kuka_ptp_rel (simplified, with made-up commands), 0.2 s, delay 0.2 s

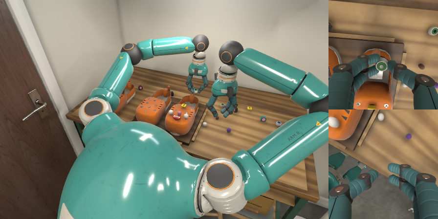R joints 130 63 -64 116 120 -102 130, 379 -100 189, 0 0 -100, 74 -68 0, 16, tips 0 -17 145, 12 16 146, -12 16 147. L joints 127 51 -80 80 -74 95 -19, 560 94 125, 1 1 -100, 23 -97 0, 11, tips 0 14 145, 12 -13 146, -12 -14 147. Torso joints 395. Base. Camera -213 -284 678, 62 47 -62, 58 -81 -3

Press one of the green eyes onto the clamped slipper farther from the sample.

L: PTP_REL {A1 0.77, A2 3.63, A3 2.31, A4 9.85, A5 2.50, A6 0.14, A7 3.95}
L: GRIP(0.0)
